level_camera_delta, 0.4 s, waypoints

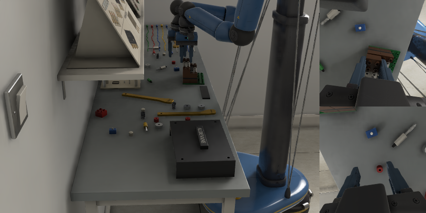R 82 666 2031, 0 100 0, -100 0 -7, 60. L 117 648 1896, 0 100 0, 100 0 -4, 30. Base. Camera 1505, 0 42 91, 100 1 0

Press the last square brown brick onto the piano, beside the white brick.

L500505499500500500490 B500500500
